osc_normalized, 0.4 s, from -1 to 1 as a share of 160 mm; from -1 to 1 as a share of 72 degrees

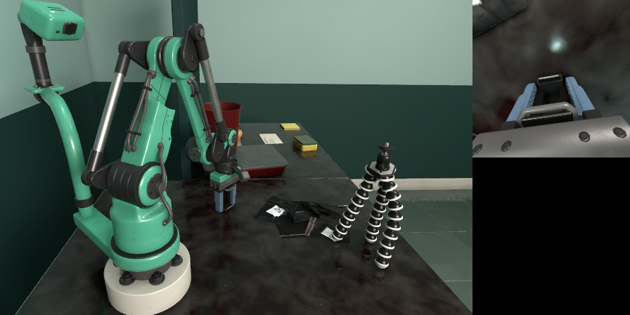R 269 69 15, 0 0 -100, -100 -5 0, 37. Camera -205 -377 416, 69 61 -39, 66 -75 2

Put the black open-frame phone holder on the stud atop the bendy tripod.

[0.001, -0.040, 0.157, 0.000, 0.000, 0.007, 0.28]
